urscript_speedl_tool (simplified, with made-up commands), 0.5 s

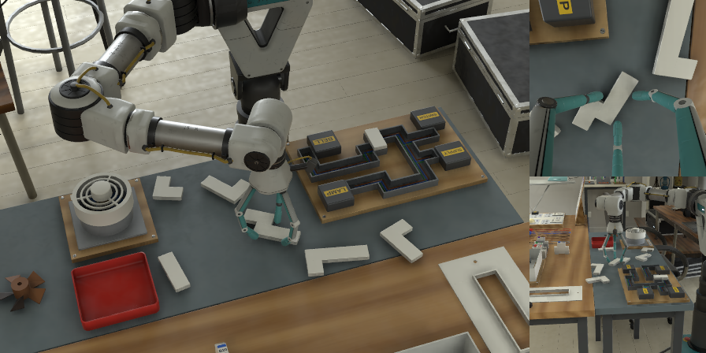R -21 1350 1221, 0 100 0, -29 0 -96, 57, tips 0 -35 199, 30 17 200, -31 18 199. Camera 1372, -2 70 72, 100 3 0

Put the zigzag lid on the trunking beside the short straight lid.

speedl(in_tool([0.000, 0.001, 0.007, 0.00, 0.00, 0.00]), a=5)
rq_move(183)
set_thumb([0.000, 0.012, 0.000])
set_index([-0.010, -0.005, 0.000])
set_middle([0.008, -0.005, 0.000])
